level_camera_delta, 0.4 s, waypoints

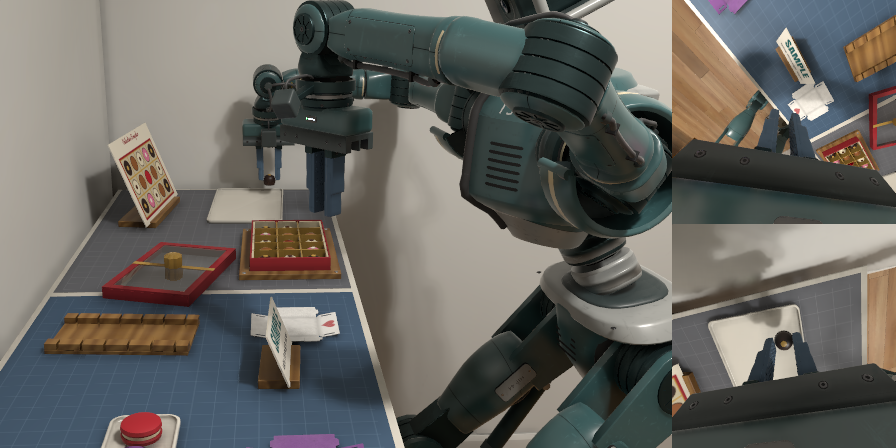R -140 415 1702, 0 99 13, 100 -1 9, 25. L -8 262 928, 1 100 -1, -72 1 70, 16. Base. Camera 467, 1 30 96, 100 -2 0

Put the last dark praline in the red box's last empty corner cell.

R544480362500500500499 L500500500 B500500500
